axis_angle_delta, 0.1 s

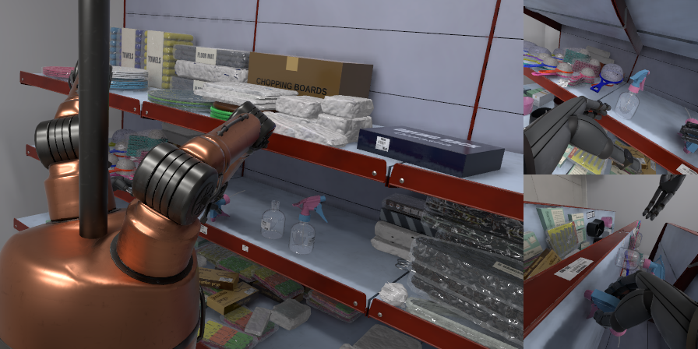R 553 238 1190, 74 1 -67, 1 100 2, 29, tips 13 20 104, 18 60 105, 3 63 105, -10 59 102. L 397 427 1228, 69 -61 -40, -66 -75 1, 81, tips 13 10 103, 18 -89 104, 3 -90 105, -11 -90 102. Camera -484 -770 1720, 75 60 -27, 64 -76 10

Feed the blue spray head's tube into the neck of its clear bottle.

right position: 0.5 0.0 -0.4; rotation: 0.82 -0.50 0.26 0.1; gripper: 2.2; thumb: 0.0 0.2 0.1; index: 0.0 -0.3 0.0; middle: 0.0 -0.5 0.0; ring: 0.0 -0.2 0.0
left position: 0.0 0.0 0.0; middle: 0.0 0.0 0.0
